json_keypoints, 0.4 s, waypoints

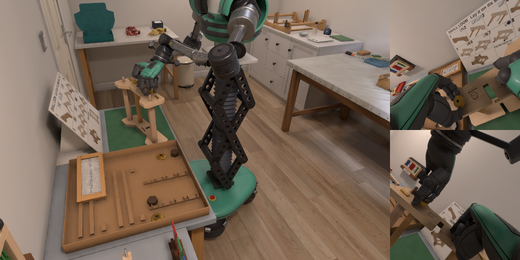R 437 43 239, 54 35 -77, 64 42 64, 0, tips 21 44 80, 17 50 125, 6 44 74, -10 41 66, -22 39 59. L 404 151 247, -1 2 -100, -91 -41 0, 25, tips 14 -25 124, 24 -69 126, 6 -62 125, -10 -40 66, -21 -39 59. Base. Camera 565 1252 750, -27 -80 -54, -95 32 0
{"right": {"points": [373.0, 1.0, 330.8, 430.9, 38.5, 232.2, 443.8, 46.9, 245.0], "thumb": [21.0, 44.2, 80.3], "index": [16.7, 50.3, 125.2], "middle": [6.4, 43.5, 74.3], "ring": [-9.7, 40.6, 66.0], "little": [-22.4, 38.5, 59.5]}, "left": {"points": [405.6, 149.1, 366.7, 383.3, 142.2, 246.8, 424.7, 160.7, 246.6], "thumb": [14.4, -25.3, 124.0], "index": [23.7, -69.0, 125.6], "middle": [6.1, -62.4, 125.0], "ring": [-9.7, -40.1, 65.7], "little": [-21.3, -38.7, 59.3]}, "base": [0.0, 0.0, 0.000]}

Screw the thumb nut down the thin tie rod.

{"right": {"points": [376.3, 2.5, 317.6, 432.2, 38.4, 217.2, 445.3, 47.0, 229.6], "thumb": [21.1, 44.3, 80.8], "index": [17.5, 43.1, 121.7], "middle": [6.4, 43.4, 74.9], "ring": [-9.7, 40.6, 65.9], "little": [-22.2, 38.5, 60.1]}, "left": {"points": [407.5, 148.4, 360.6, 386.0, 154.1, 241.1, 424.0, 147.8, 240.2], "thumb": [15.8, -30.6, 123.5], "index": [23.7, -64.4, 125.6], "middle": [6.1, -60.1, 124.5], "ring": [-9.7, -40.1, 65.8], "little": [-21.0, -38.7, 59.4]}}
